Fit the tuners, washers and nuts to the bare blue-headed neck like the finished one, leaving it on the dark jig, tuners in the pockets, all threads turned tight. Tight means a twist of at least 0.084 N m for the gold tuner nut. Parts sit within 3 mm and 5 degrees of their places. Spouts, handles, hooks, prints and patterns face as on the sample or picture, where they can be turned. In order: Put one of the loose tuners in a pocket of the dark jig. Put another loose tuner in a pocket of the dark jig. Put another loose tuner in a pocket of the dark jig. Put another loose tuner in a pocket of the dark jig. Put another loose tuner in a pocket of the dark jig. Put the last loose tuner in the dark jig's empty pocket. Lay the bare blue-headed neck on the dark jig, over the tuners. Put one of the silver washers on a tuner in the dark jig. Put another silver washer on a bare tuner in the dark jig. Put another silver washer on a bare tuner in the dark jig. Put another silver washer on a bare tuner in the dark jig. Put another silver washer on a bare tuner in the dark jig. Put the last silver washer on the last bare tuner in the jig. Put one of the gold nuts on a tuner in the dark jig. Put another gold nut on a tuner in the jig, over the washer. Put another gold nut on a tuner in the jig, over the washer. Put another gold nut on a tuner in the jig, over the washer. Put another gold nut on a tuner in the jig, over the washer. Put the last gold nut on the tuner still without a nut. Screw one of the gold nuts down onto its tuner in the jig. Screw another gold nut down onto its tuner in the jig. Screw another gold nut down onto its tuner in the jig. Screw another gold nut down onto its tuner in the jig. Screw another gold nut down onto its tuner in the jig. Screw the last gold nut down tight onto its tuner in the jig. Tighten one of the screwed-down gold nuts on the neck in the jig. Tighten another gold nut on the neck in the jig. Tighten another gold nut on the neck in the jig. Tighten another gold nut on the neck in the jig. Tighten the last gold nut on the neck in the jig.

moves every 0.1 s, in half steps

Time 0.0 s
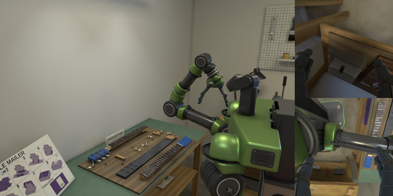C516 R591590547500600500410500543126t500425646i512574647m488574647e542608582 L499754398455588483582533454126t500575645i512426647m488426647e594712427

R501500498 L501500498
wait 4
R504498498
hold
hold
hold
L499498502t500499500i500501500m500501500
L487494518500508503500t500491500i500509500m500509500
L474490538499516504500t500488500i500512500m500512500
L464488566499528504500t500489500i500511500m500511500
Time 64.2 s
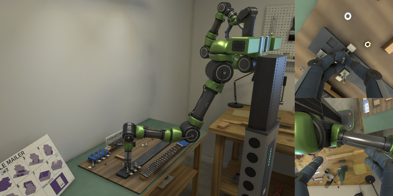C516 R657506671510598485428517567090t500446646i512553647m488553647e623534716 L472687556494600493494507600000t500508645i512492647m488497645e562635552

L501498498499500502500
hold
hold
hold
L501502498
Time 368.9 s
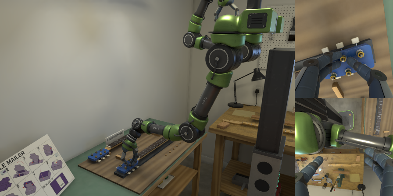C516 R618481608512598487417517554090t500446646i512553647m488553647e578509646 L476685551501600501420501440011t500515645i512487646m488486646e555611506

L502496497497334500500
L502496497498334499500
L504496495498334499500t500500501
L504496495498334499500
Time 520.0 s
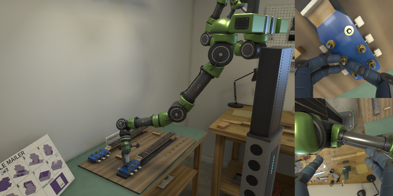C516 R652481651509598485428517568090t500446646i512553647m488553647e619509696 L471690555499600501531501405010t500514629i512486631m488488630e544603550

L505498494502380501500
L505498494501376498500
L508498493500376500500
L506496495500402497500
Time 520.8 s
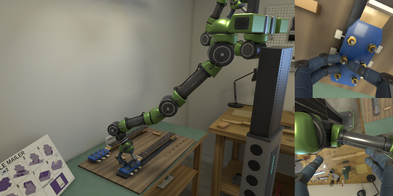C516 R652481651510598485428517568090t500446646i512553647m488553647e619509696 L471690554499600500595501467010t500514629i512486631m488487630e531595547

hold
Lt500498500i500502500m500502500
Lt500495500i500505500m500505500
Lt500495500i500505500
Lt500500499i500501499m500505500
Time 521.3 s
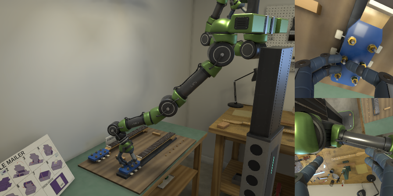C516 R651481651510598485428517568090t500446646i512553647m488553647e619509696 L471690554499600500595501467005t500511630i512488632m488491631e531594547

Lt500501499i500500499m500505500
Lt500495498i500504498m500502499
Lt500495498
hold
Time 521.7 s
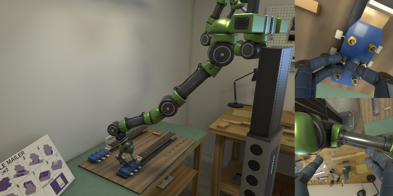C516 R651481651510598485428517568090t500446646i512553647m488553647e619509696 L471690554499600500595501467001t500510629i512488631m488494630e531594547

Lt500498499i500505498
Lt500497499
Lm500501499
hold
Lt500496498i500506497
hold
Lt500495497i500507496m500502499
hold
Lt500494497i500508496
hold
Lt500493496i500509495m500502499
hold
Lt500492495i500510495m500502499
hold
Lt500491495i500511494m500502499
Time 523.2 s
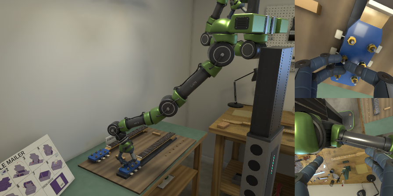C516 R652481651510598485428517568090t500446646i512553647m488553647e619509696 L471690554499600500595501467000t500509628i512488631m488498628e531595547

L503500500499504502500
L503500500499512502500t500490493i500512493m500502498
L503500500500518500500
L501500498502522501500t500489493i500513493m500503498
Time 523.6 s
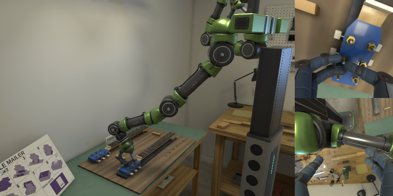C516 R652481651509598485428517568090t500446646i512553647m488553647e619509696 L471690554499600500592501462000t500508628i512488631m488499627e532595547

L501500498500522500500
L503498500500524500500t500488492i500514492
L502498501500524500500
L502498501500524500500
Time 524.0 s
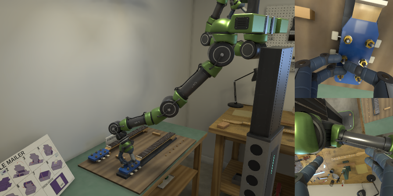C516 R652481651510598485428517568090t500446646i512553647m488553647e619509696 L471690554499600500587501450000t500508628i512487631m488499627e533596548

L502498501500522500500
L502498501500522500500
L502498501500524500500
L502498501500524500500
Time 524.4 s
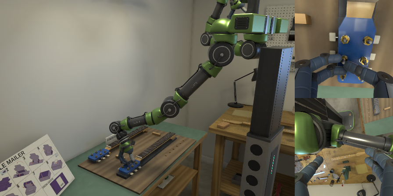C516 R652481651510598485428517568090t500446646i512553647m488553647e619509696 L471690554499600501580501440000t500508628i512488631m488499627e534597549

L502498501500524500500
L503498500500522500500
L503498500500522500500
L503498500499522502500i500515491m500503498
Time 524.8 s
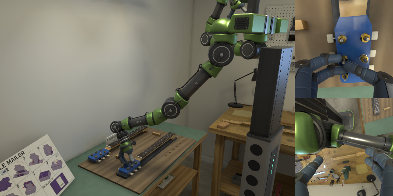C516 R651481651510598485428517568090t500446646i512553647m488553647e619509696 L471690554499600501572501431000t500508628i512487631m488499627e536598549

L502498501499524502500
L502498501500524500500
L502498501500524500500
L503498500500524500500
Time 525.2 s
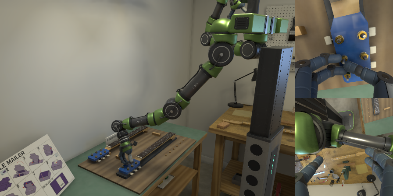C516 R652481651510598485428517568090t500446646i512553647m488553647e619509696 L470690554499600501562501422000t500508628i512488631m488499626e537599549

L502498501500524500500
L502498501500528500500
L502498501500530500500
L502498501500532500500
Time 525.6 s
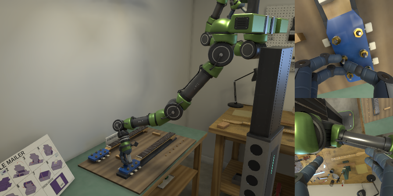C516 R651481651510598485428517568090t500446646i512553647m488553647e619509696 L470690554499600501550501413000t500508628i512488632m488499626e540600550

L502498501500532500500
L502498501500532500500
L502498501499532502500
L503498502499532502500
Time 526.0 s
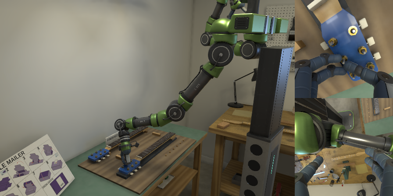C516 R652481651510598485428517568090t500446646i512553647m488553647e619509696 L470690555499600501534501406000t500508628i512488632m488499626e542602550

L503500502499532502500
L504500501500532500500
L503500500500532500500
L503500500500532500500
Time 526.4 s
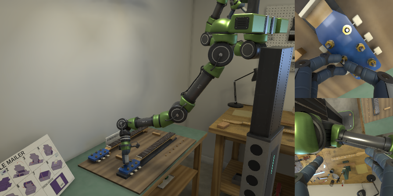C516 R652481651510598485428517568090t500446646i512553647m488553647e619509696 L470690555500600501518501402000t500508628i512487632m488499626e546604550

L502500501500530500500
L502500501500528500500
L503500500500522500500
hold
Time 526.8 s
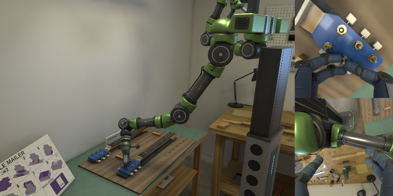C516 R652481651510598485428517568090t500446646i512553647m488553647e619509696 L470690555500600501503501400000t500508628i512487632m488499626e548606549

hold
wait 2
Lt500492495i500511494m500502499
Lt500498499i500503499m500501500
L503500500t500501500i500499500m500499500
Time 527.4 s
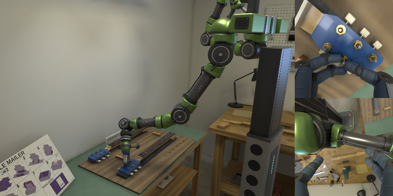C516 R652481651510598485428517568090t500446646i512553647m488553647e619509696 L470690555500600501502501400000t500508628i512487632m488499627e549606549

Lt500503500i500497500m500497500
Lt500504500i500496500m500496500
hold
Lt500503500i500499500
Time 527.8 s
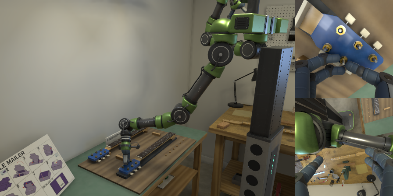C516 R652481651510598485428517568090t500446646i512553647m488553647e619509696 L470690555500600501502501400005t500512628i512484632m488496627e549606549

Li500501500
L503496500500496500500i500502500m500496501
L501496498500486500500t500500501m500494502
L501498498502468501500t500501501i500502499m500494502
L501498496502436501500t500501501m500495502
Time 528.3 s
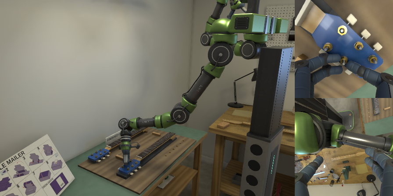C516 R652481651509598485428517568090t500446646i512553647m488553647e619509696 L470690555500600501508501400008t500514628i512486631m488490629e548605550

L504498495500406500500t500501501m500497502
L505498494500386500500
L506498492498378499500m500499501
L508498493500376500500
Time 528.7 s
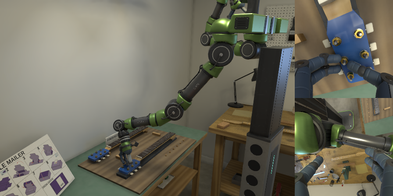C516 R651481651509598485428517568090t500446646i512553647m488553647e619509696 L470690555498600501558502419010t500514629i512486631m488488630e539600550

L508496493500386497500
L506496495500418497500
hold
L504496498
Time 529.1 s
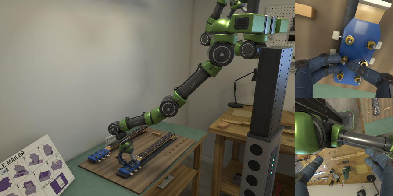C516 R651481651510598485428517568090t500446646i512553647m488553647e619509696 L471690554499600500590501457010t500515629i512486631m488487631e532595548

hold
hold
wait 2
Lt500498500i500502500m500502500
Lt500495500i500505500m500505500
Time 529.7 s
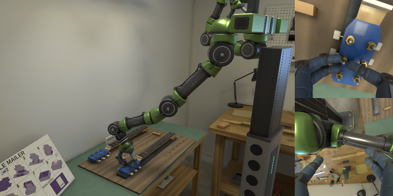C516 R651481651510598485428517568090t500446646i512553647m488553647e619509696 L471690554499600500591501459010t500514629i512487631m488488631e532595548

Li500505500
Lt500495500i500500499m500505500
Lt500501500i500499499m500505500
Lt500497498i500505498m500502499
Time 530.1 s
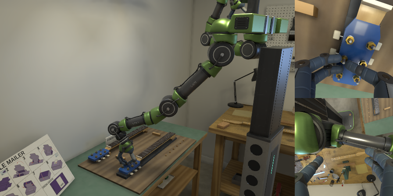C516 R652481651510598485428517568090t500446646i512553647m488553647e619509696 L471690554499600500591501459003t500511630i512487631m488494631e532595547

hold
Lt500496498
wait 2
Lt500497499
Li500506497m500501499
Lt500496498
hold
Lt500495497i500507496m500502499
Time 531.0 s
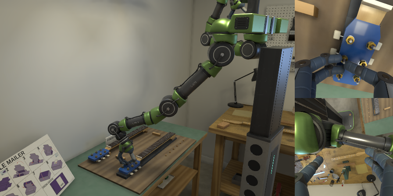C516 R652481651510598485428517568090t500446646i512553647m488553647e619509696 L471690554499600500591501459000t500509628i512488631m488496629e532595547

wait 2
Lt500494497i500509496m500502499
hold
Lt500493496i500510495m500502499
hold
Lt500492495i500511495m500502499
hold
L503500500502506501500t500491494i500512494m500502498
L503500500502512501500
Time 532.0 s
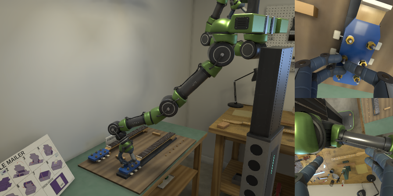C516 R652481651510598485428517568090t500446646i512553647m488553647e619509696 L471690554499600500591501458000t500509628i512488632m488498627e532595547

L503500500500518500500t500490493i500513493m500503498
L503500500499522502500
L503500500499522502500t500489493
L503500500500524500500
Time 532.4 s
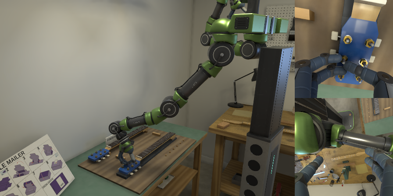C516 R652481651510598485428517568090t500446646i512553647m488553647e619509696 L471690554498600500586502449000t500508628i512488632m488499627e533596548

L503500500500520500500t500488492i500515492m500503498
L503500500500516500500
L503500500500512500500
L503500500500510500500
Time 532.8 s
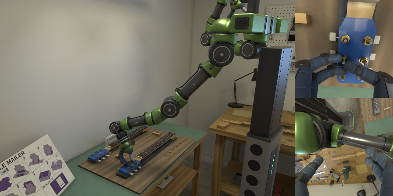C516 R652481651510598485428517568090t500446646i512553647m488553647e619509696 L471690554499600501581502442000t500508628i512487632m488499627e534597548

L503500500500508500500
L503500500500508500500
L503500500500508500500
L503500500500510500500
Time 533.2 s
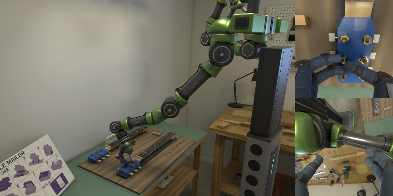C516 R652481651510598485428517568090t500446646i512553647m488553647e619509696 L471690554499600501579502438000t500508628i512487632m488499627e535597549

L503500500500510500500
L503498500500500500500
hold
hold
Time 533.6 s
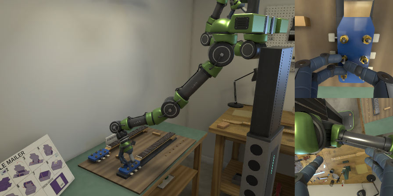C516 R652481651510598485428517568090t500446646i512553647m488553647e619509696 L471690554499600501578502438000t500508628i512488632m488499627e535597549

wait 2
Lt500489493i500513492
Lt500495497i500506497m500501499
Lt500501500i500499500m500499500
Lt500502500i500498500m500498500
Lt500504500i500496500m500497500
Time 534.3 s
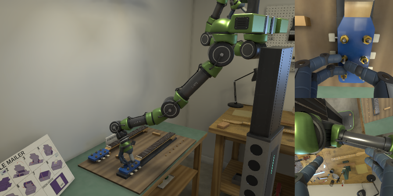C516 R652481651510598485428517568090t500446646i512553647m488553647e619509696 L471689554499600501578502438000t500509628i512487632m488498627e535597549

Li500496500m500496500
Li500498500m500497500
Li500501500m500494501
Lt500501501i500502500m500493503
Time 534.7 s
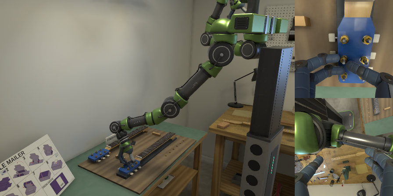C516 R651481651510598485428517568090t500446646i512553647m488553647e619509696 L471690554499600501578501438006t500512628i512484632m488494627e535597549

L503490500t500502501i500502499m500494503
L502478497i500502499m500496502
L495474484502492504500
L483474465504482505500m500498501
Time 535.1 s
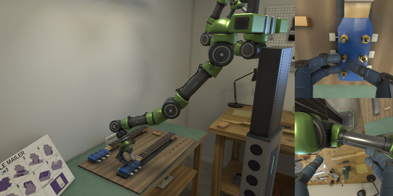C516 R651481651510598485428517568090t500446646i512553647m488553647e619509696 L471688554499600501579502438010t500514629i512486631m488488630e536598548

L471494454505474506500
L471516452505472506500
L477524463504478505500
L489518477
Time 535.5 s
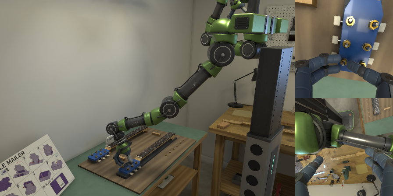C516 R652481651509598485428517568090t500446646i512553647m488553647e619509696 L466689547495600503586506450010t500514629i512486631m488487630e532595544

hold
hold
hold
hold
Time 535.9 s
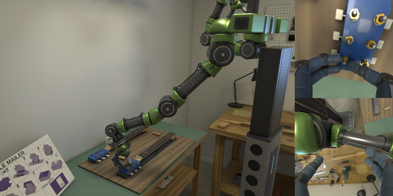C516 R651481651510598485428517568090t500446646i512553647m488553647e619509696 L465690546494600503587507452010t500514629i512486631m488487630e530594544

hold
hold
hold
hold
hold
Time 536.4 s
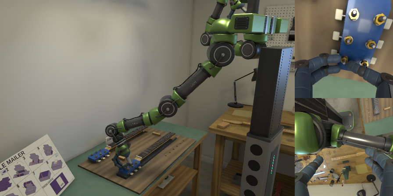C516 R651481651510598485428517568090t500446646i512553647m488553647e619509696 L465690546494600503587507452010t500514629i512486631m488487630e530594544

hold
Lt500496500i500505500m500505500
hold
Lt500495500i500505500m500505500
Lt500501500i500500499m500505500
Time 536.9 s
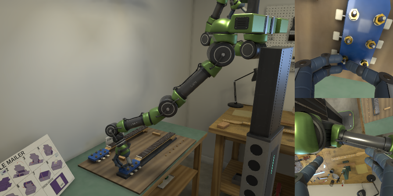C516 R652481651510598485428517568090t500446646i512553647m488553647e619509696 L465689546494600503587507452004t500511629i512489632m488491631e530594544

Lt500499500i500502499m500501500
Lt500497498i500504498m500501499
hold
Lm500501499
Lt500497499i500505498
Lm500501499
Lt500496498i500506497
hold
L504498501500502500500t500495497i500507496m500502499
